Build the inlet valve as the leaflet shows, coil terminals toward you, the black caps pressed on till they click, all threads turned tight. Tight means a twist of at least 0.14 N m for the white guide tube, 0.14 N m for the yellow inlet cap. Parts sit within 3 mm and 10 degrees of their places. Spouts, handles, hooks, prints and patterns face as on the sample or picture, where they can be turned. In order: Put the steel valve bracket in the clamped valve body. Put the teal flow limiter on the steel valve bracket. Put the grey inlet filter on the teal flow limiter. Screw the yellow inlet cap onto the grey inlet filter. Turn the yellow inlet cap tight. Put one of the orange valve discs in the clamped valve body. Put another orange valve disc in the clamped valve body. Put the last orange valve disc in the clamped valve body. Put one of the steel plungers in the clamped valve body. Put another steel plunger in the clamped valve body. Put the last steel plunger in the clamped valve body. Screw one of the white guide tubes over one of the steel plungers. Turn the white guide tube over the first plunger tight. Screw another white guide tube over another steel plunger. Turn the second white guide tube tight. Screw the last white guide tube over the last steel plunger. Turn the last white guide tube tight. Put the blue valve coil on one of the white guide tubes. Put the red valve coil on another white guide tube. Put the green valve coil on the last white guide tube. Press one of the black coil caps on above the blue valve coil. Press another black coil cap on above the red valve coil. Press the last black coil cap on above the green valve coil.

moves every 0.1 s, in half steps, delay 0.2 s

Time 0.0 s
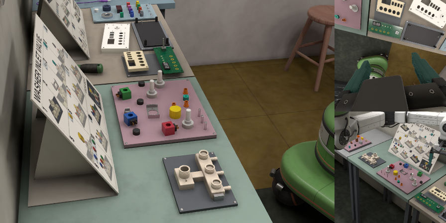C533 R511609625500600500441500581094e552558554

hold
B502500500
B508500500
B515500500
B522500500
B527500500
B531500500
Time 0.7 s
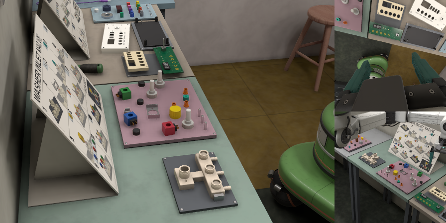C533 R506609622500600500441500581094e547558550

R500500500 B533500500
B532500500
B530500500
B526500500
B520500500
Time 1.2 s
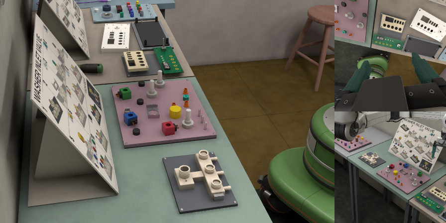C533 R492609611500600500441500581094e533558540

B513500500
B506500500
hold
hold
hold
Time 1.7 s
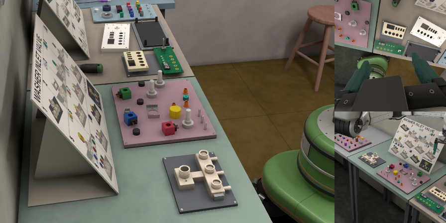C533 R487609608500600500441500581094e528558536

hold
R501506492500500500473
R504516481500502500500
R506530463500504500500
R506542447500508500500
R508556431500514500500
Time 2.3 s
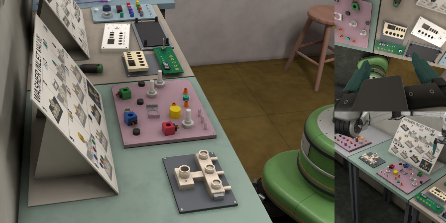C533 R488611605500600500442500581094e530560533

R509566418500516500500e539532439
R510570414500518500500e545530436
R510570414500518500500
R511570416500518500500
R508570414500518500500
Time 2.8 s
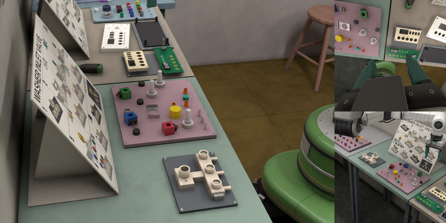C533 R490627586500600500453500588067e540569518

R510570414500518500500
R510570414500518500500e548522458
R510570414500518500500
R508570414498518500500
R509572416500518500500
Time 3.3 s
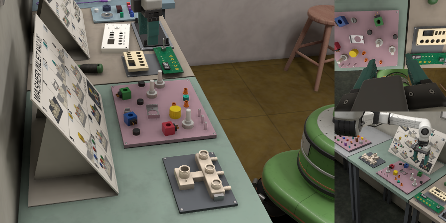C533 R492646563500600500468500595067e553576506

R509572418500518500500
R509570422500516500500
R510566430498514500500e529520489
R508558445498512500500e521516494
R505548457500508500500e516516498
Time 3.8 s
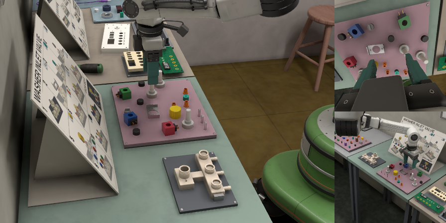C533 R494663544500600500482500598067e562583502

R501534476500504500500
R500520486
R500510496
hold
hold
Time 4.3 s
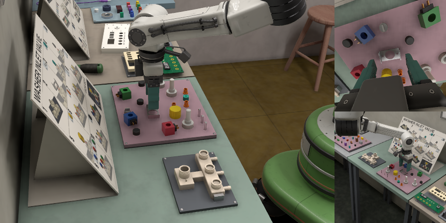C533 R496675534500600500489500599067e566587502

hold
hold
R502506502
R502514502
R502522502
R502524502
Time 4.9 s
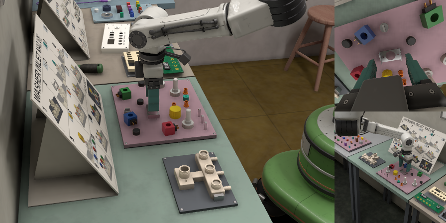C533 R496677534500600500489500599067e566588502

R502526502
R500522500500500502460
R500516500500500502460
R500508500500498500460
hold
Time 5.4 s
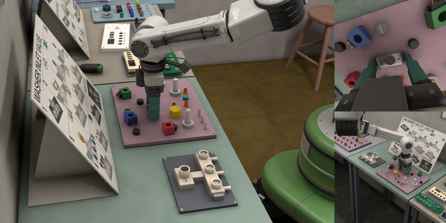C533 R496683534500600500489500599067e566592504

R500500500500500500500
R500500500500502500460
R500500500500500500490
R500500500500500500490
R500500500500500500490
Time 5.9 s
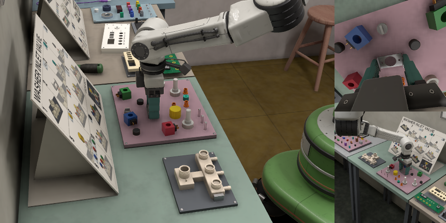C533 R496683534500600500488500599054e566592504

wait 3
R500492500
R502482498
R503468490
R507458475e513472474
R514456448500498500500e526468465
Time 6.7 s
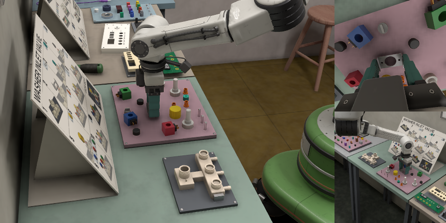C533 R496680533500600500488500599054e567590503

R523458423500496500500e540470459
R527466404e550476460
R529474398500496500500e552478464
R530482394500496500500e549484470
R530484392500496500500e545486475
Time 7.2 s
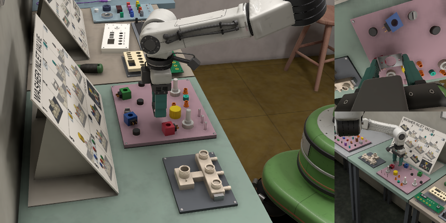C533 R502670513500600500486500599054e577583493

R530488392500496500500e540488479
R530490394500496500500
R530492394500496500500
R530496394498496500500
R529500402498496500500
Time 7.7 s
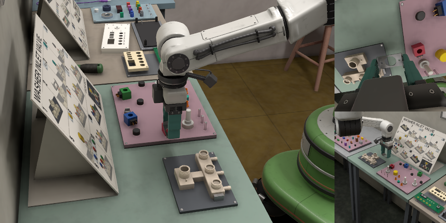C533 R510667485500600501482499598054e588581488

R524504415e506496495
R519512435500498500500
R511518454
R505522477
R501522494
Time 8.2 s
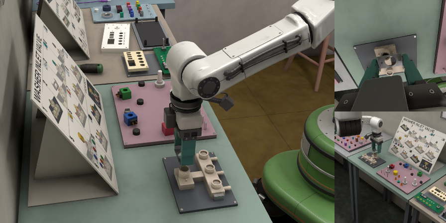C533 R515670465500600500480500598054e589581487

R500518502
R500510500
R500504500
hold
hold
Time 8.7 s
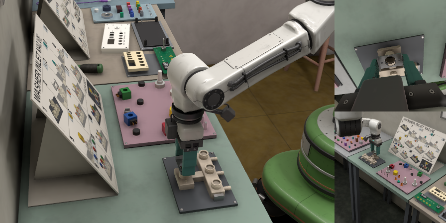C533 R516674464500600500480500598054e588584489

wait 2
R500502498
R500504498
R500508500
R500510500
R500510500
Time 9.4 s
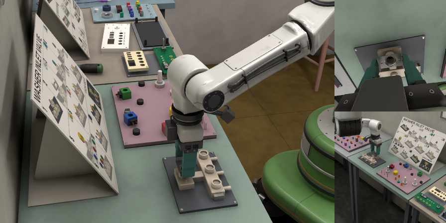C533 R516675464500600500480500598054e588584489

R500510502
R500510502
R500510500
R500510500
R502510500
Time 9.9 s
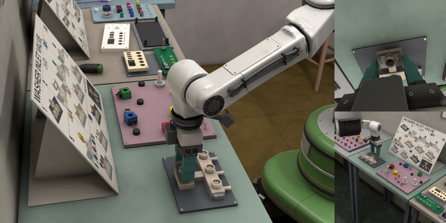C533 R515678464500600500480500598054e587586490

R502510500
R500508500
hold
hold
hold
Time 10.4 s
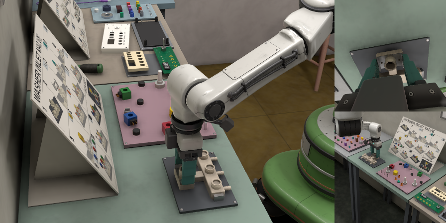C533 R515680464500600500480500598054e586587491

R500500500500500500510
R500500500500500500509
hold
R500498502
hold
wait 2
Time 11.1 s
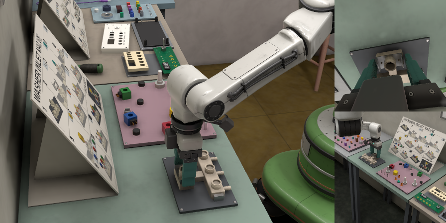C533 R515680464500600500480500598064e586587491

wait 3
R500490500
R500478502
R501460508500504500500
R502446520500512500467e522466477
R503440546500524500500
R505446578500534500500
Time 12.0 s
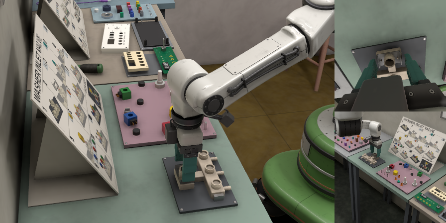C533 R516674465500600500482500598063e589583488

R505462600500542498500
R505476610502544498500e511484493
R505492614502544500500e502490496
R505498614502544500500
R507506614500546500500
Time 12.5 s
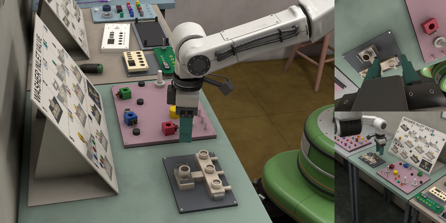C533 R517664488500600500516500599037e595577485

R505508614500546500500
R505512614502544500500e469508512
R505512614502544498500e459506515
R507514612500546500500e454508517
R507516612500544500500e450512522
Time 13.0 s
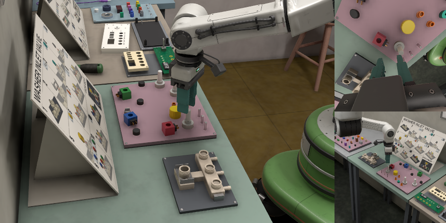C533 R518666517500600500554500584030e588579487

R506518608500542500500e449516526
R505520600500538500500e449516528
R503522582502530500500
R501520562502520500500
R503518540500510500500
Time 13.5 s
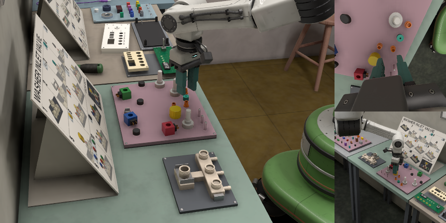C533 R520671545500600500581500559030e575583493

R503516522500504500500
R501510508500502500500
hold
hold
hold
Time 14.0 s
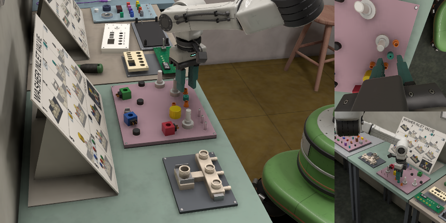C533 R520675553500600500585500552030e572585496

R500504500
R500512500
R500522500
R500526500
R500524500
R500520500500500500470
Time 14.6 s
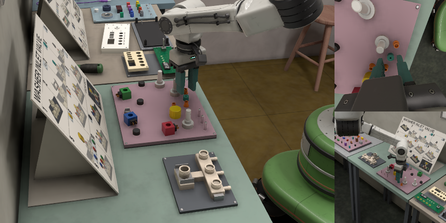C533 R520678552500600500585500552030e573588497

R500516500
hold
hold
R502500500
hold
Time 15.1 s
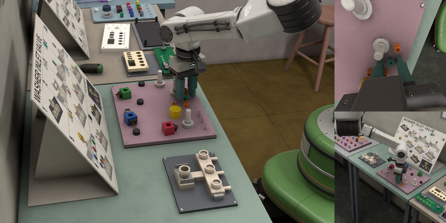C533 R520682552500600500585500552024e573590498

hold
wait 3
R500494500
R500484500
R500466496
R498454486e502466482
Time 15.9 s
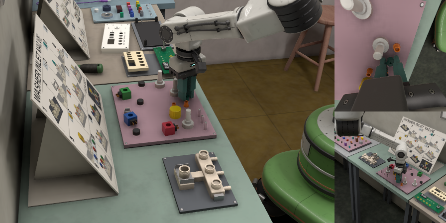C533 R520681552500600500585500552017e573589498

R498444462
R497440440
R497448418
R495462404
R494476394
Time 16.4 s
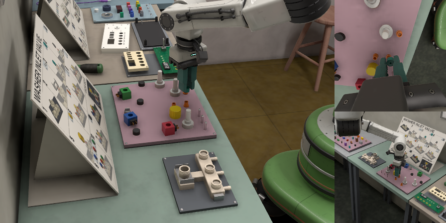C533 R520668543500600500585500552017e578579491

R494484392
R494492392e536478482
R494496394
R496498392
R496500392
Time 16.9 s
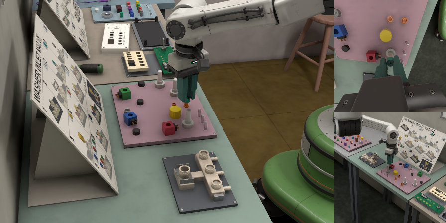C533 R518663515500600500585500552017e589573485

R494502392
R494504394e506498497
R494506394
R494506394
R497510404
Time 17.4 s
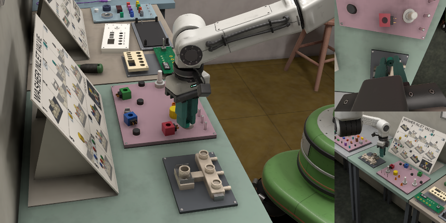C533 R517664487500600500585500552017e592573484

R497514418
R497518438
R497522458
R499522478
R499522494
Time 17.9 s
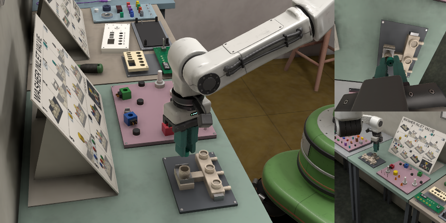C533 R516668465500600500585500552017e588578486

R500516500
R500512502
R500506500
hold
hold
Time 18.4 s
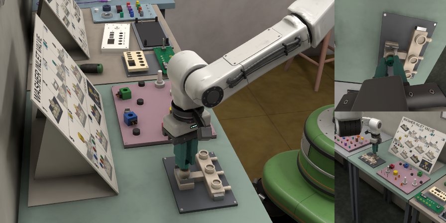C533 R516672464500600500585500552017e587580488

hold
R500500502
R500502502
R500504500
R500508500
R500510500
R500510500
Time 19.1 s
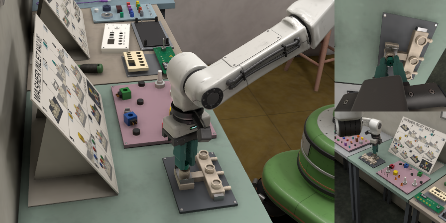C533 R515673464500600500585500552017e587581488

R500510500
R500512500
R500512500
Re494496501
hold
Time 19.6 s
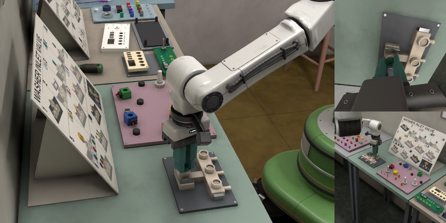C533 R515675464500600500585500552017e586582489

hold
hold
R500502500500500500510
R500500500500500500509
hold
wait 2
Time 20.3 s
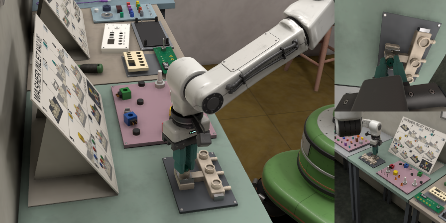C533 R515676464500600500585500552017e586581489

hold
hold
R500498502
hold
hold
hold
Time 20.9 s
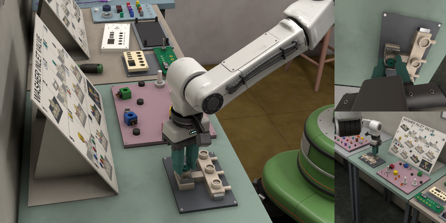C533 R515676464500600500585500552026e586581489

R500490500
R498480502
R492472515500502500500
R484474532500504500500
R470478556500506500500
R459482577500510500500
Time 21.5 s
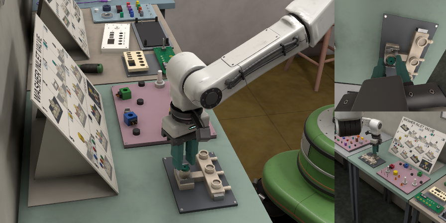C533 R514672466500600500586500552026e586579487

R450488592500514500500
R448492594500514500500e455492515
R449494596500514500500e448490518
R449496596500514500500
R447498599502516500500
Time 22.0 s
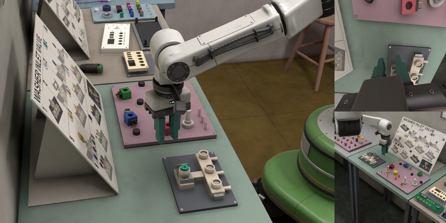C533 R503668487500600500590500543026e577576490

R447498597502516500500
R447500597500514500500e438502539
R448504594500514500500e437500544
R450506590500514500500
R455510584500512500500
